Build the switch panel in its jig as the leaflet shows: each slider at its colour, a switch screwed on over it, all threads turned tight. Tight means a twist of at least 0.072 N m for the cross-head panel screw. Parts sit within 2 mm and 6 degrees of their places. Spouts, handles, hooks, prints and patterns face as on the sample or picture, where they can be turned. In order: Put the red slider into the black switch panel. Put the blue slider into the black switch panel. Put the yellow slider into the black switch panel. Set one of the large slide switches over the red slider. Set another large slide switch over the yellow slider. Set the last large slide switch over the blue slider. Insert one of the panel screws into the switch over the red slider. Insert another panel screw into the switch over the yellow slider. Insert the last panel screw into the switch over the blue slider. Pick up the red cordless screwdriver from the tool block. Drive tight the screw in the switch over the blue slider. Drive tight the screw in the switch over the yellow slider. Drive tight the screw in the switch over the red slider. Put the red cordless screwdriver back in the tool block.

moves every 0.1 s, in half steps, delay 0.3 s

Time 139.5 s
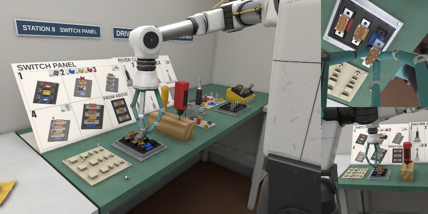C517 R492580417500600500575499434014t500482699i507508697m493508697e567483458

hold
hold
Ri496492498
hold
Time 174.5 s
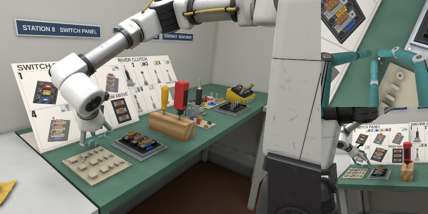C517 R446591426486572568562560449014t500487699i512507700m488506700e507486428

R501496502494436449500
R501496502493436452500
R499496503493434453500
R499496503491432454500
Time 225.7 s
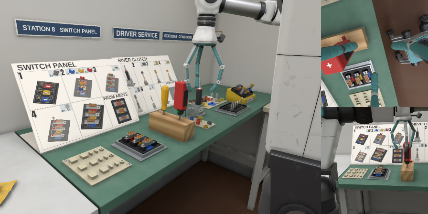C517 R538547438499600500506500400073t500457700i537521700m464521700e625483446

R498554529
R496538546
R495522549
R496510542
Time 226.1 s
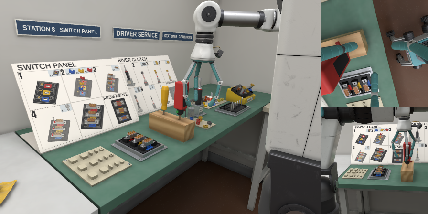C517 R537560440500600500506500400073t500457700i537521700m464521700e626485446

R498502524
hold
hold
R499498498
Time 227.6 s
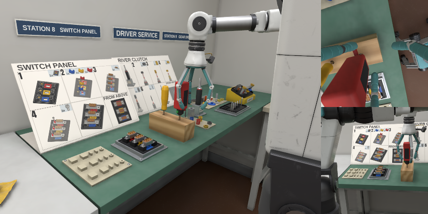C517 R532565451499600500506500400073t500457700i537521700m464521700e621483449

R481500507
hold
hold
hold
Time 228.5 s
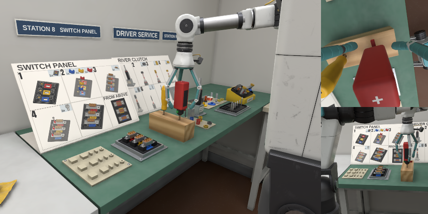C517 R523567455499600500506500400072t500458700i537521700m464521700e611479453

Rt500506500i495497500m505497500
Rt500506500i495497500m505497500
Rt500506500i495497500m505497500
Rt500506500i495497500m505497500
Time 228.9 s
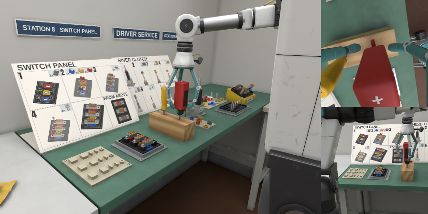C517 R523567455499600500506500400057t500465700i530517700m471517700e611479453

Rt500502499i498499499m502498499
Rt500509497i488493496m512492496
Rt500518495i477487492m523486492
Rt500523493i471483489m530483489
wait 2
Rm528482489
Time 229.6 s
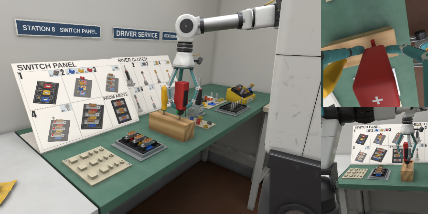C517 R523567455499600500506500400044t500472699i524515699m476514700e611479453

Ri472482490
hold
R500494496
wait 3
R499486498
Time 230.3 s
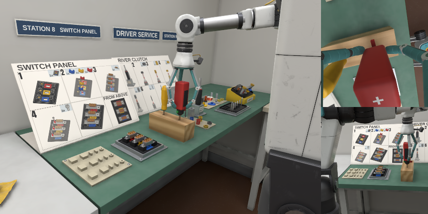C517 R523567455499600500506500400042t500473699i524515699m477515699e611479453

R501474497
R501454497
R500438496
R500424496e509488495
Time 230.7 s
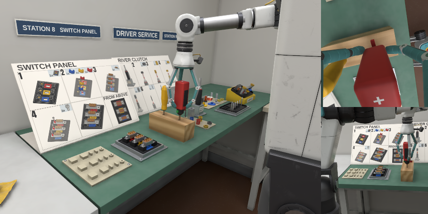C517 R523566455499600500506500400042t500473699i524515699m476515700e611479453

R499420496e507484495
R497426493
R490440485
R471464464
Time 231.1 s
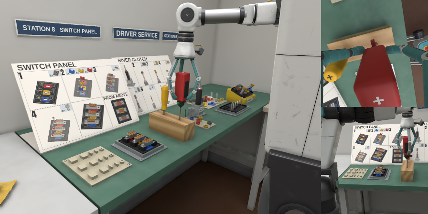C517 R523556455499600500506500400042t500473699i524515699m476515700e612478452

R449486438
R428502416
R416508401i473482490m527481489e405460520
R411510394e396456518
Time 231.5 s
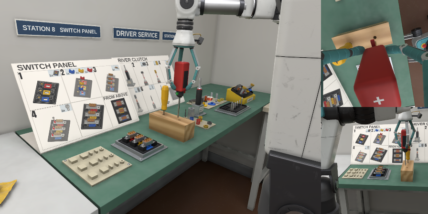C517 R521548452499600500506500400042t500473699i524515699m477515700e611475453

R410512391
R411512392
R414512395
R426514410
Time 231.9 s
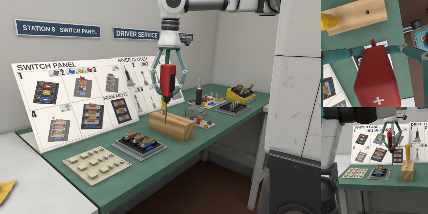C517 R507550436500600500506500400043t500473699i524515699m476514700e595468456

R441516428e414490494
R466520455e447498494
R485522476498500501500
hold
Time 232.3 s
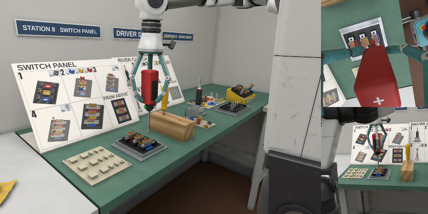C517 R493553420500600500506500400042t500473699i524515699m476514700e573463456

hold
R501498497
Ri473481490m528481489
hold
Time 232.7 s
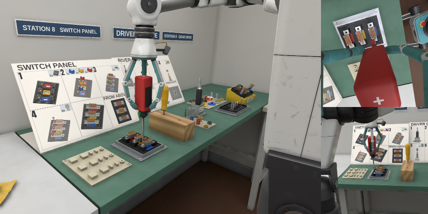C517 R490556415500600500506500400042t500473699i524515699m476514700e566462456

hold
R500504500
R501510502
R501514502
R500512500
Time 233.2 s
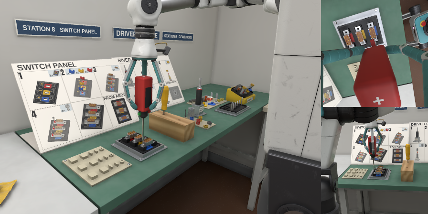C517 R490557416500600499506499400042t500473699i524514699m476514700e566463456

hold
hold
hold
hold
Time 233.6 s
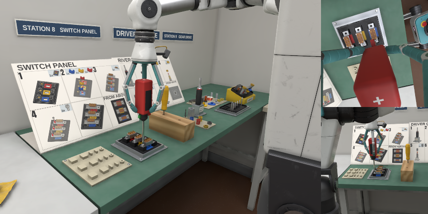C517 R490559416500600499506499400042t500473699i524514699m476514700e566464456

hold
R500498496
hold
hold
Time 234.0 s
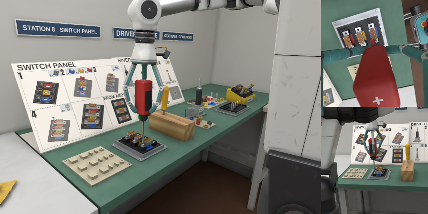C517 R490560416500600499506499400042t500473699i524514699m476514700e566464456

R501504497
R501510497
R501512497
R501514497
R501514497
R501514497
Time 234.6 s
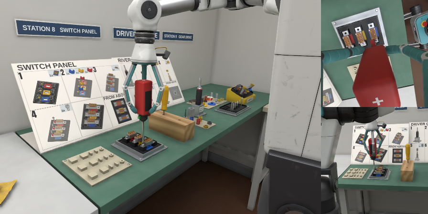C517 R489560416500600499506500400042t500473699i524514699m477514699e565464456

Rt500522494m526481490
R502514499
R502516499499502498500
hold
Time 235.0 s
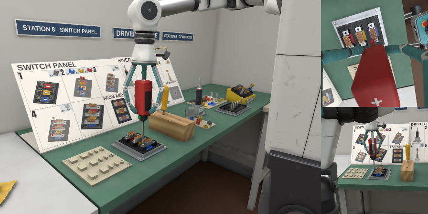C517 R489560416499600500506500400042t500472699i524513699m477514699e565465456

R503514497
Rt500523494i472485490m528484490
hold
hold
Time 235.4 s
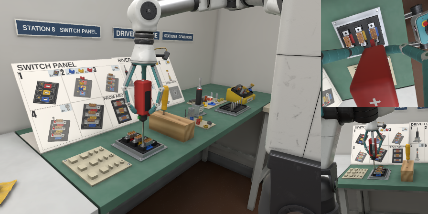C517 R489560416500600500505500400042t500472699i524513699m477513699e565465456

R503510497
R503508497500502500500
hold
hold
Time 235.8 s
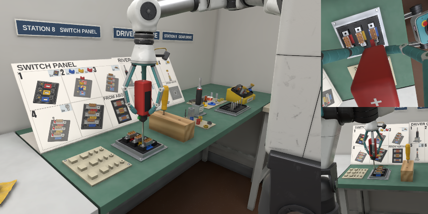C517 R489561416500600500505500400042t500472699i524513699m477514699e565465456

hold
hold
hold
hold
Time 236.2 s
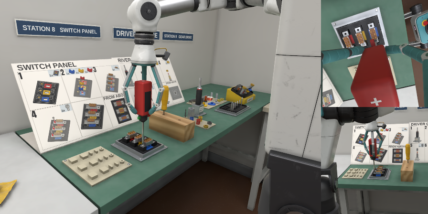C517 R489561416500600500504500400042t500472699i524514699m477514699e565465456

hold
hold
R503506497500502500500
hold
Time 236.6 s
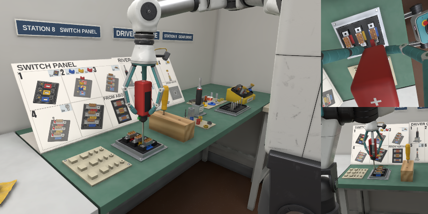C517 R489561416500600500504500400042t500472699i524514699m477514699e565465456

hold
R501506497
hold
Ri473483490m527482489
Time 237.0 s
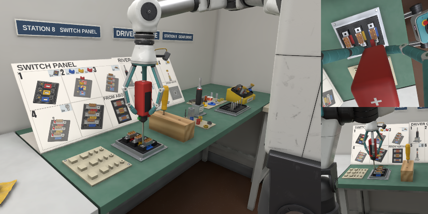C517 R489561416500600500503500400042t500472699i524514699m477514699e565465456

hold
hold
hold
R503506497500502500500
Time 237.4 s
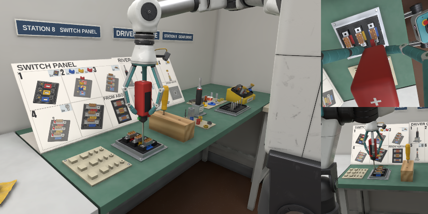C517 R489561416499600500503500400042t500472699i524513699m477514699e565465456

hold
hold
hold
hold
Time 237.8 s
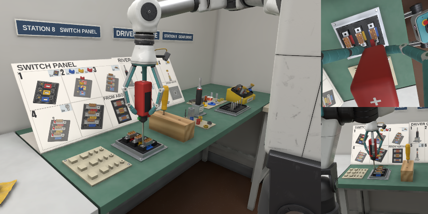C517 R489561416500600500503500400042t500472699i524513699m477514699e565465456

R501504497
R501496497
hold
Ri470486490m524480490
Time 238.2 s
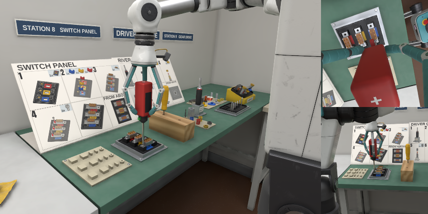C517 R489561416499600500503500400042t500472699i525512699m478514699e565465456

hold
Ri468488490m522478491
hold
hold
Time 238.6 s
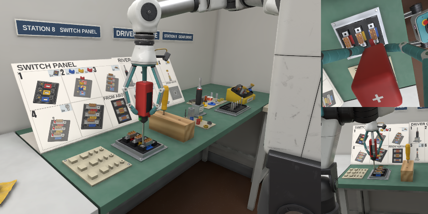C517 R489561416500600499503499400043t500472699i527511699m479516699e565465456

R499498496500494500500
R499498496500486500500
R499498498500480500500
R499496498500476500500
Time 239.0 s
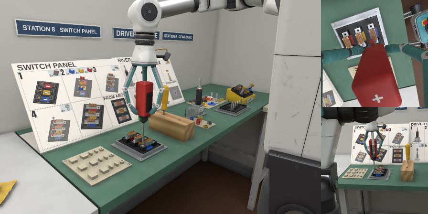C517 R490561416500600499503499400042t500472699i525512699m478515699e566465456

R501498497501480502500i471485489m526479489
hold
Ri475483490m528483489
R501496497502500499500
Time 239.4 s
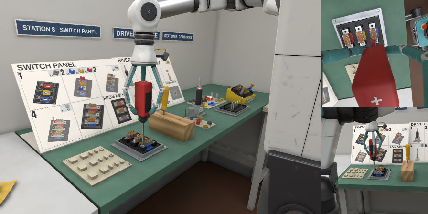C517 R489561416500600499513499401042t500472699i523515699m476513699e565465456

hold
Ri476482491m529484489
hold
R501492497
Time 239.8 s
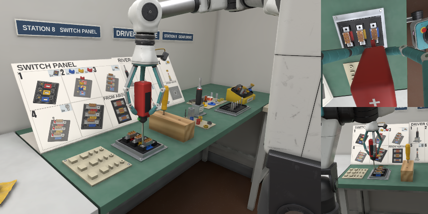C517 R489561416499600499518499402042t500472699i522515699m474512699e566466456

R499486496i475482490m530483489
R499478496
R496472500500502500500
R483468513500508500500
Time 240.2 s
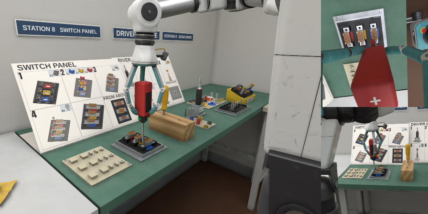C517 R490561416500600500518500402042t500472699i523514699m475513699e566465456

R469470526500516500500
R459476534500520500500
R459488532500520500500i475481490m529483489
R474502521e487504499
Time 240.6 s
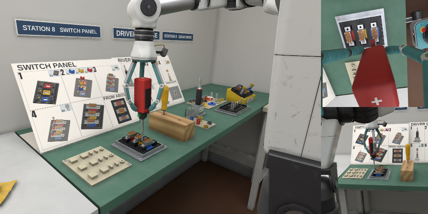C517 R489557417500600500517500401042t500472699i523514699m476513699e566464456

R488512509e494506500
R498510501e503502501
hold
hold
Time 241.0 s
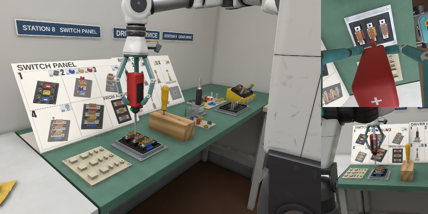C517 R482556423500600499506499400042t500472699i523513699m476513699e563464456

hold
R500502496
R500508496
R500512496
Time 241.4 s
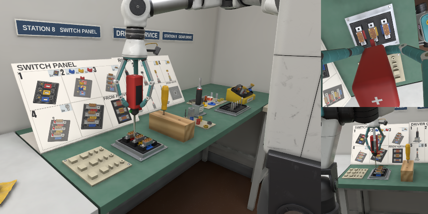C517 R482557423499600499505499400042t500472699i524513699m476513699e562464455

R500510496
hold
hold
R501498497
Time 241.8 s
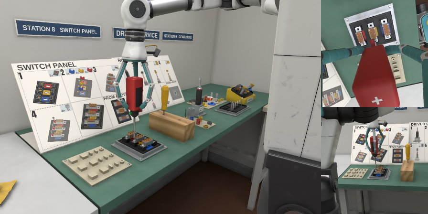C517 R482559423500600499505500400042t500472699i524513699m476513699e562464455

R501498497
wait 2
R501504497500502500500
R501508497
R501512497
R501514497
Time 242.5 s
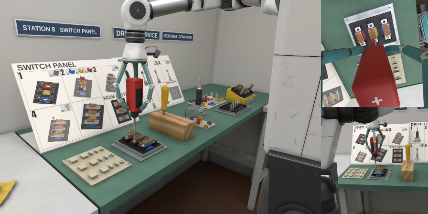C517 R482560423500600500505500400042t500472699i524513699m476513699e562465456

R501514497
R501514497
hold
R501514497
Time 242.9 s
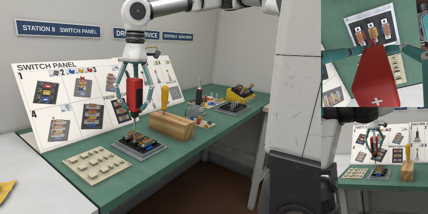C517 R482560423499600500504500400042t500472699i524513699m477514699e561465456

hold
R503516497500502500500
hold
hold
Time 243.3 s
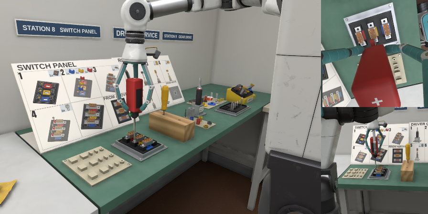C517 R481560423499600500505500400042t500472699i525512699m478514699e561465456

Ri472483490m526482490
hold
R502510499
hold
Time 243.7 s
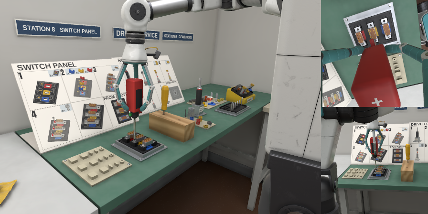C517 R481561423499600500504500400042t500472699i525512699m478514699e561465456

R502508499
hold
R503508497500502500500
Ri472484490m526481490
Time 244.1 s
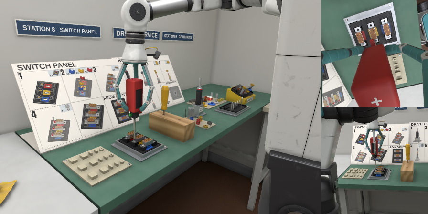C517 R481561423499600500504500400042t500472699i525513699m477514699e561465456

hold
hold
hold
hold
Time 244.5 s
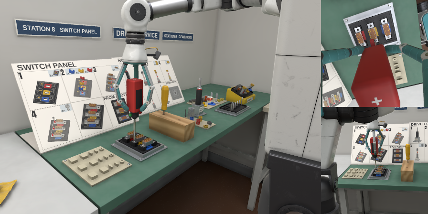C517 R482561423499600500503500400042t500472699i524513699m477514699e561465456

hold
R501506497499502498500
hold
hold
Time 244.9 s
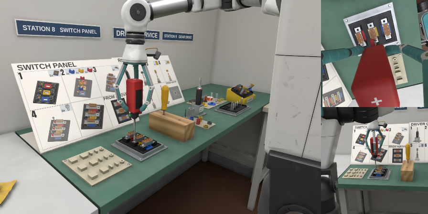C517 R482561423499600500503500400042t500472699i524513699m477513699e561465456

hold
hold
hold
hold
